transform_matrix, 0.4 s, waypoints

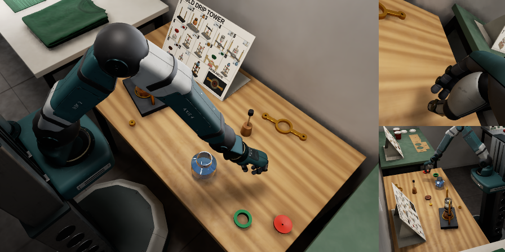R 445 -388 115, 0 1 -100, 68 -74 -1, 10, tips 15 34 125, 24 59 125, 6 59 125. Base. Camera 15 -549 966, 39 41 -82, 72 -69 0
matrix: 0.737 0.676 0.002 0.445 0.676 -0.737 0.010 -0.388 0.008 -0.006 -1.000 0.115; gripper: 0.010; thumb: 0.015 0.034 0.125; index: 0.024 0.059 0.125; middle: 0.006 0.059 0.125
base: 0.000 0.000 0.000

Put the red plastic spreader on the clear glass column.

matrix: 0.847 0.531 0.000 0.422 0.531 -0.847 -0.002 -0.547 -0.001 0.002 -1.000 0.069
